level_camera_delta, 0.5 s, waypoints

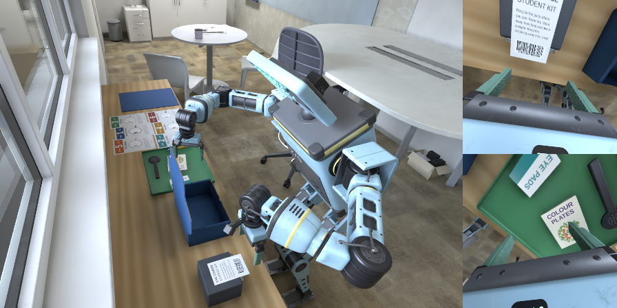R -162 819 1090, 1 100 0, -99 1 14, 110. L 94 784 577, 0 100 0, -36 0 93, 110. Base. Camera 899, 3 59 81, 100 -5 0

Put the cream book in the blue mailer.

R425523532500468501500 L500500500 B500500500
